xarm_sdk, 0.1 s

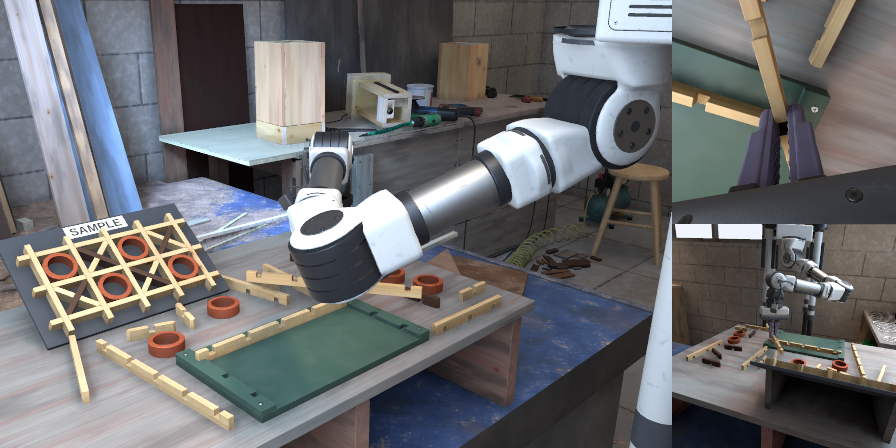R 653 -63 55, 0 -1 -100, 29 -96 0, 8. Base. Camera 91 888 515, 48 -82 -31, -86 -51 1
arm.set_servo_cartesian([653.2, -63.0, 55.5, 179.8, 0.4, 17.0])
arm.set_gripper_position(64)
base.move(0.0, 0.0, 0.0)

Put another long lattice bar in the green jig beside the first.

arm.set_servo_cartesian([645.1, -36.7, 55.4, 180.3, 0.4, 26.9])
arm.set_gripper_position(2)
base.move(-0.1, -0.1, 0.0)
